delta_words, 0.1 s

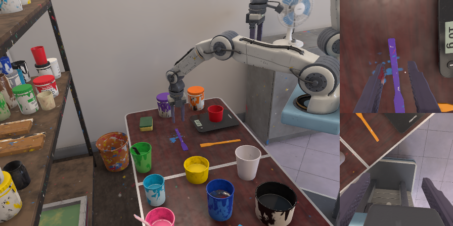R 324 376 1158, 0 100 0, 54 0 84, 80. L -21 717 1186, -2 100 8, 98 0 21, 34. Camera 1478, -4 50 87, 100 9 0

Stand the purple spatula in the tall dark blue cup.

R right 0 L left 8 down 13 away 8 tipaway 1 ccw 1
